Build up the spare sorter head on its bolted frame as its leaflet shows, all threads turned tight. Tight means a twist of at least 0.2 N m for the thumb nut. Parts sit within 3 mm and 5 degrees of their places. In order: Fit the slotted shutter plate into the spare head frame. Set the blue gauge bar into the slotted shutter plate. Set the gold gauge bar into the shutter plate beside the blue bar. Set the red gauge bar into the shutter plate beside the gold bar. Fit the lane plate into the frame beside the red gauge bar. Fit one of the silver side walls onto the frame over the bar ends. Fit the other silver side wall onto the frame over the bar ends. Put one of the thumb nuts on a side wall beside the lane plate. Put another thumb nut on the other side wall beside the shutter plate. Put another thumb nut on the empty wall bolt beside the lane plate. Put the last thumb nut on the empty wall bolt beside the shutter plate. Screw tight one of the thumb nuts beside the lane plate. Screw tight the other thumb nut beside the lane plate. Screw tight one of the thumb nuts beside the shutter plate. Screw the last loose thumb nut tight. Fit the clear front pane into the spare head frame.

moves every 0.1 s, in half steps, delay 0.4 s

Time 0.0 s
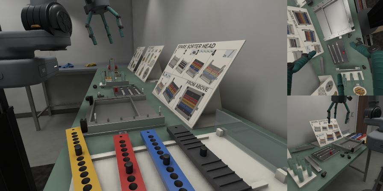C517 R459488438525597495422517440128e429404385

hold
B500503500
B500512500
B500525500
B500537500
B500547500
B501555500
B501560500
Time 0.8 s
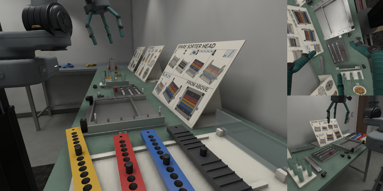C517 R459488441525597496422517440128e429404387

B500563499
B500564499
B500562500
B500557500
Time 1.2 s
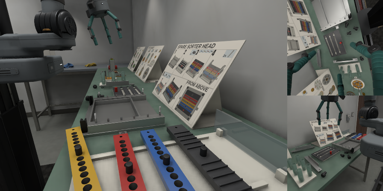C517 R454488459525597496422517440128e424404406

B501550500
B501542500
B500531500
B499520500
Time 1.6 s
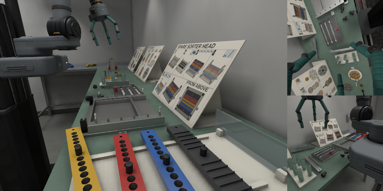C517 R447488489525597495422517440128e418404433

hold
hold
hold
hold
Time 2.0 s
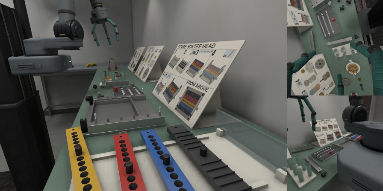C517 R444488505525597495422517440128e414404452

hold
hold
hold
hold
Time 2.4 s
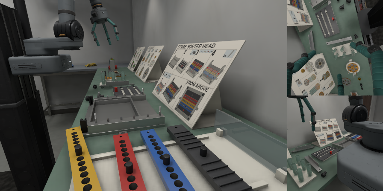C517 R444488506525597495422517440128e413404453

R508522477503516503460
R516546452509532506460
R522562433513542507460
R525568424513548507460
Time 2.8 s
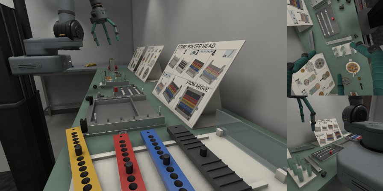C517 R444488506525597495422517440128e413404453

R524572419512552509460
R523574421512552511460
R523574421510552511460
R525574422508552510460
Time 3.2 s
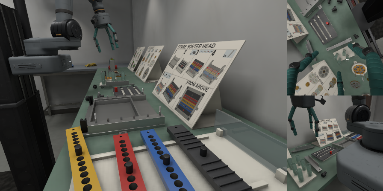C517 R446497498521598496411517458115e413404448

R523572423508552508460
R523572421506552508464
R523572421504552509500
R522570427504550509500
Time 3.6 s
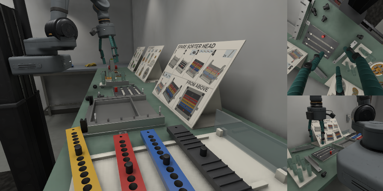C517 R452515478511599498401511503074e416405443

R517562447502536507500
R510548467501520502500
R503526486500508500500
hold
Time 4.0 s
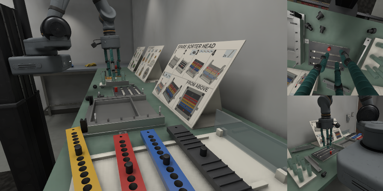C517 R457531461502600499409502542038e426408443

hold
hold
hold
R501514502500500500491
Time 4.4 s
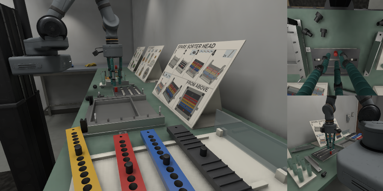C517 R459540455500600500416500555034e435414442

R501526502
R501532502
R501530502
R500528502
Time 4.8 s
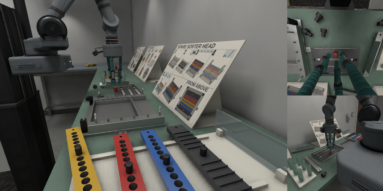C517 R459540455500600500416500554034e435413442

R500524502
R500516500
hold
hold
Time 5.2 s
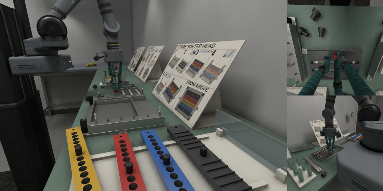C517 R459547456500600500416500554025e440417445

R500498500500500500475
hold
R500500500
hold
